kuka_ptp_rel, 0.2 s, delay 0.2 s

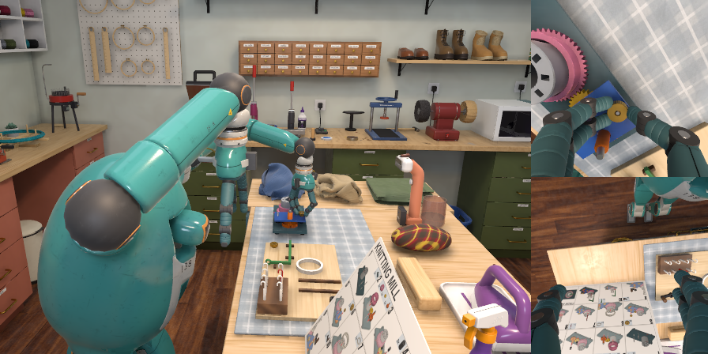R joints 119 88 -59 117 130 -112 -23, 307 -257 1218, 0 0 -100, 0 100 0, 126, tips 0 -75 146, 12 74 147, -12 74 147. L joints 85 95 -79 99 -79 79 -13, 439 443 957, 0 0 -100, 81 -59 0, 15, tips 0 17 144, 12 -16 146, -12 -16 146. Torso joints 468. Base. Camera 435 -989 1540, -9 95 -30, 100 9 1

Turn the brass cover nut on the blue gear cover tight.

R: PTP_REL {A1 -0.21, A2 0.00, A3 -0.11, A4 0.04, A5 -0.09, A6 0.13, A7 -0.10}
L: PTP_REL {A1 0.77, A2 0.24, A3 -1.30, A4 0.62, A5 -0.26, A6 -0.64, A7 -23.13}
L: GRIP(0.6)
L: SET_thumb({thumb_x 0.0, thumb_y 1.4, thumb_z 0.8})
L: SET_index({index_x 0.0, index_y -1.1, index_z 0.5})
